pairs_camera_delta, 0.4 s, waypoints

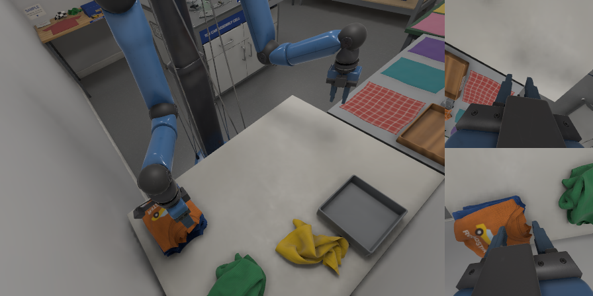R -122 216 687, 18 63 75, 61 53 -59, 55. L 433 -186 805, 21 65 73, -82 -28 49, 30. Base. Camera 796, -16 -61 -78

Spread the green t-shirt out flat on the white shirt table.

R: position x=+92 y=+26 z=-40 rotation rx=-0.1 ry=+0.4 rz=-0.3 grip=-9 | L: position x=+0 y=+0 z=+0 | base forward=+0 left=+0 turn_left=+0.0
